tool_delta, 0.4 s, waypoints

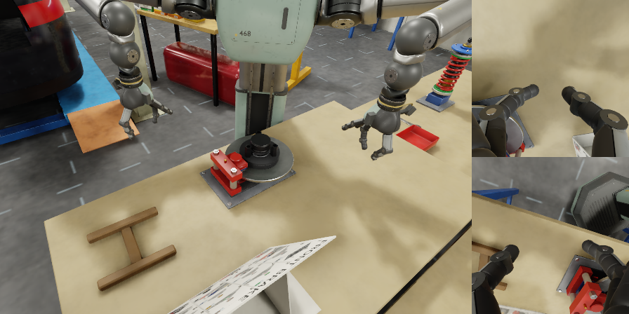R -284 514 708, -1 100 1, 54 0 84, 79, tips 0 -49 145, 23 102 129, 0 47 146, -23 100 132. L 393 513 604, 1 100 0, 27 0 -96, 28, tips 0 24 145, 23 -102 129, 0 -22 147, -23 -102 129. Base. Camera 707, 1 67 74, 100 -1 0

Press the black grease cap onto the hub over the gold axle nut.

done
